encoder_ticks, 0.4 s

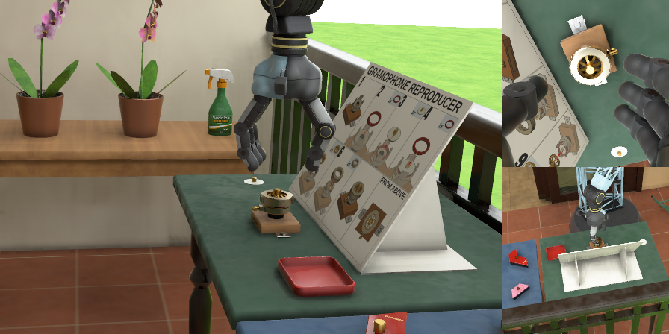R joints -3 48 -47 107 48 47 148, 610 -333 126, 1 0 -100, -79 61 -1, 73, tips 0 -51 176, 30 45 178, 0 45 178, -30 45 178. Torso joints 480. Camera -1 -1462 453, 42 87 -26, 90 -42 5
2013,2589,1514,3267,2598,2583,3728,73,0,-51,176,30,45,178,0,45,178,-30,45,178,480

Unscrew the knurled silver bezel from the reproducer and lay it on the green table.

2019,2618,1525,3272,2622,2570,3756,68,0,-46,176,30,44,178,0,44,178,-30,44,178,480
